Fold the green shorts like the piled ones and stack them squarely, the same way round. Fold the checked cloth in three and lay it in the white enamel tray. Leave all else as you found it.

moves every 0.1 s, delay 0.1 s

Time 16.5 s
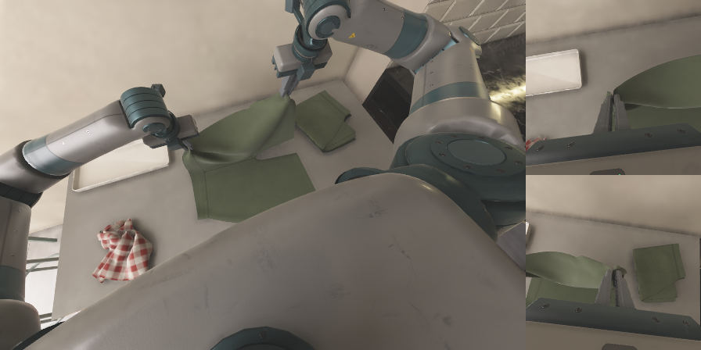C565 R519599371487593534594501533009e608563357 L437627338489594532594500533006e370580278 E472565

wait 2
L499498499
R499499499
R498499499 L498499499 B499499500
R497499500 L497499500 B498499499
R496498501 L496499500 B497499499
R495498501 L495499501 B496498499
R494498501 L494499501 B496498499
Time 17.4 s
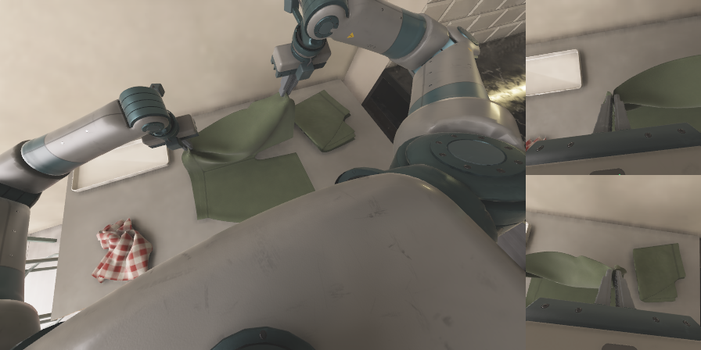C565 R518599372487593534594501533009e607563357 L436627338489594532594500533006e370580278 E472565

R494499502 L494499502 B496498499
R492499503 L493499502 B495498499
R491499504 L491499503 B494497499
R490498504501499500500 L491498503 B493497498
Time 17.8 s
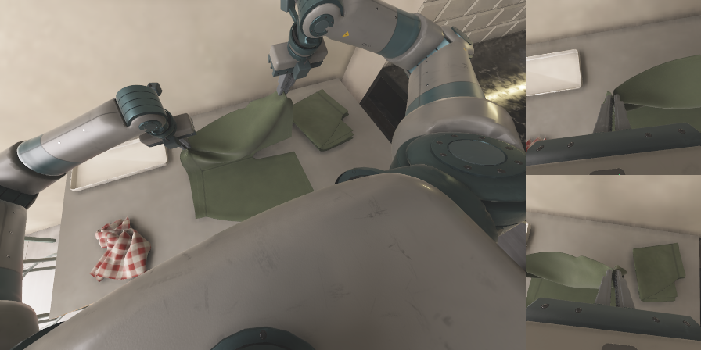C565 R516599373487593534594501533009e604564358 L434627339489594532594500533006e369579276 E472565

R490498504 L490498503500499500500 B493496498
R489498505 L490499504 B493496498
R488498506 L488499504 B492496498
R486499507 L487500505 B491496498
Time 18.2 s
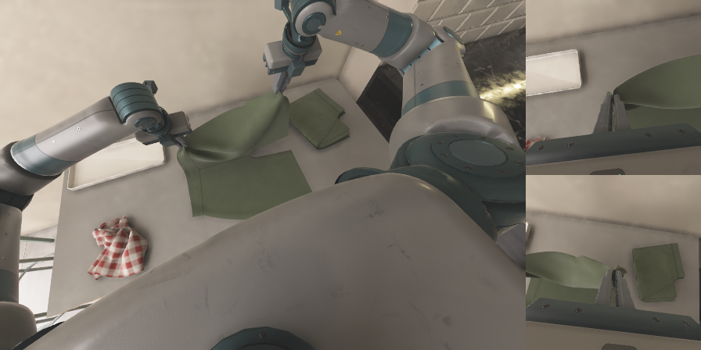C565 R513599375487593535594501534009e601565360 L431627341489594532594500534006e367579276 E472565

R486498506 L486499504501499500500 B491496498
R486498507500499500500 L486499505 B490495498
R484499507 L486499506 B489495497
R484499508 L485499506500499501500 B489495497
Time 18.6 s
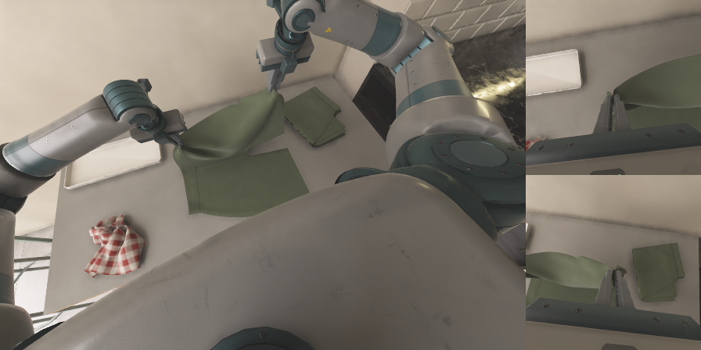C565 R509599377487593535594501534009e597565362 L427627343489594532594499534006e366578274 E472565

R483499508501499500500 L484498506 B489495497
R482498509 L483499507500499500500 B489494497
R482498509 L483499507 B488494497
R481498509 L482499507500499500500 B487494497
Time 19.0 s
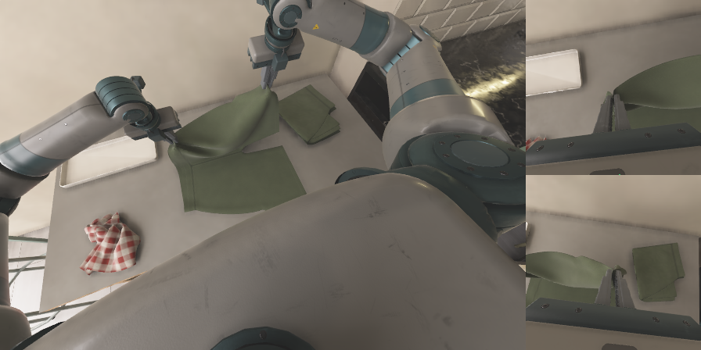C565 R502599381486593534594501535009e591566364 L421627345488594532594500535006e364577271 E472565

R481499509500499500500 L482498507 B487494497
R480499509 L481498507 B487493497
R479499511 L480499508501499500500 B486493497
R479499511 L480499508 B486493496
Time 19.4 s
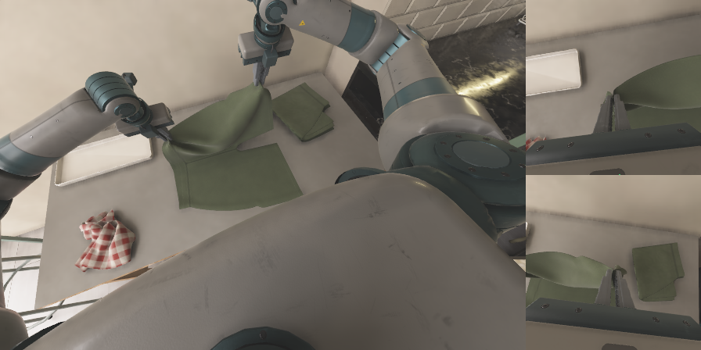C565 R497599384486593534593501536009e585566367 L416627348488594532593500536006e362576270 E472565

R479498510501499500500 L479499508501499500500e495494495 B486493496
R478498510 L479499508500499500500 B486493496
R478498511 L478499508 B485493497
R477498511500499501500 L479499508500499500500 B485493496
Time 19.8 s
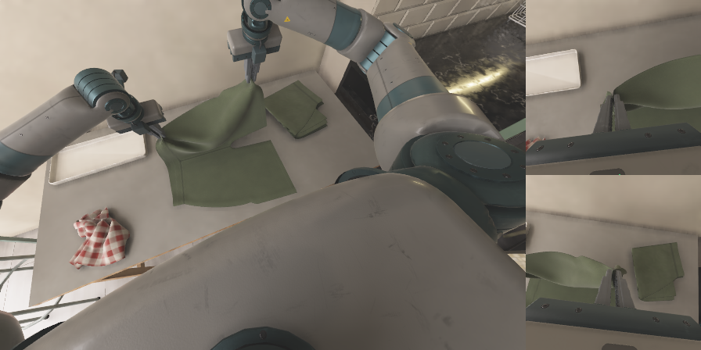C565 R489599388486593534593500537009e577567368 L408627351487594532593500537006e360574267 E472565

R477499511 L478499508 B485493496
R476499511500498500500 L478499509 B485493496
R476499512 L477499509500498500500 B484492496
R476498512501499500500 L477498509 B484492496
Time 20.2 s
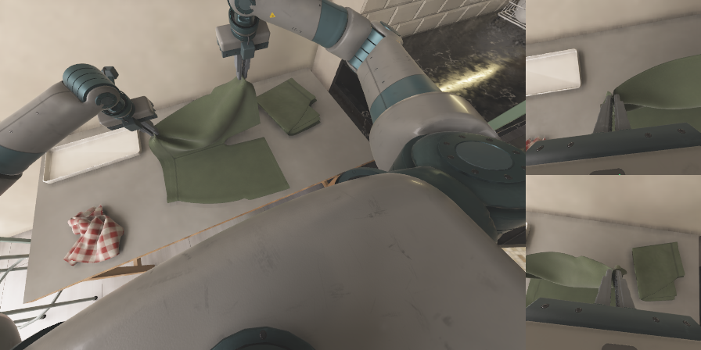C565 R481599392485593533592501538009e570566370 L401628355487594532593500538006e359573265 E472565

R477498512501499501500 L478498508 B485492496
R477498511 L477498509501499501500 B485493496
R476499511 L477499509 B484493496
R475499511501499500500 L477499509501499500500 B484492496
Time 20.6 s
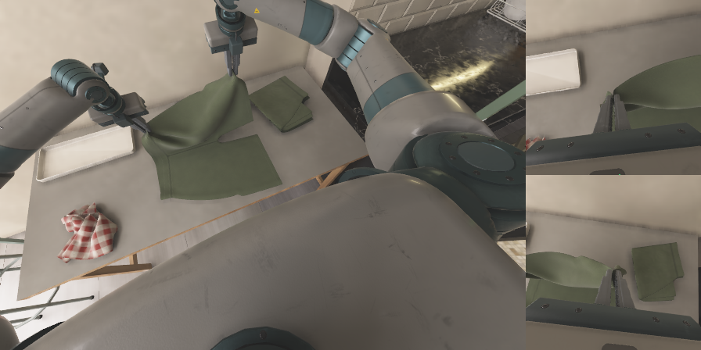C565 R474599396485593534592501539009e564566371 L394627357487594531592500539006e358573264 E472565

R476498511 L477498508 B484492497
R477498512501499500500 L478498508500499500500 B484493497
R476499511500499500500 L477499508 B485493496
R476498510 L477499508500498500500 B485492496
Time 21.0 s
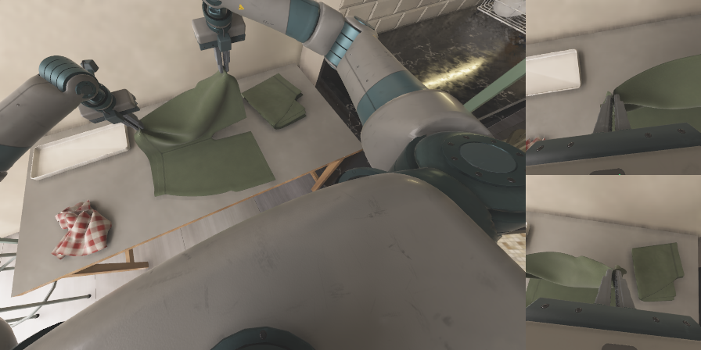C565 R466599400485593534592501540009e556565372 L386627361487594532592500540006e357572263 E472565

R476499511500499500500 L478499508 B485492496
R477498511 L479499508 B485493496
R477498510501499501500 L479498507501499501500 B485493496
R477498509501499501500 L478499507 B485493496
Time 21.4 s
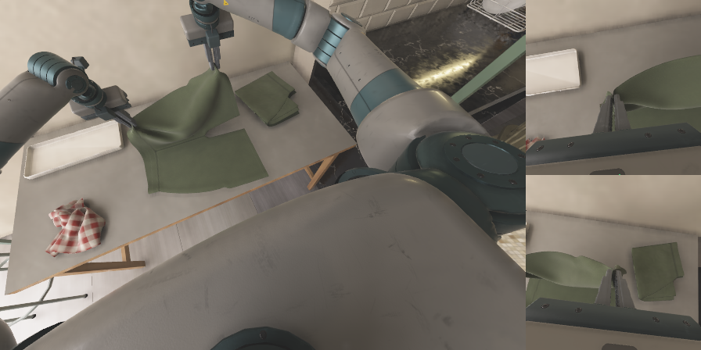C565 R458599404485593533591500541009e548563372 L379627363486594531591500542006e357571263 E472565

R478499509e476500498 L479498507e501496504 B486493497
R479498510500499500500e475500497 L479498507500499500500e501494505 B486493497
R479499510500499500500 L480499507500499500500 B486493496
R479498509 L480499507 B486494496
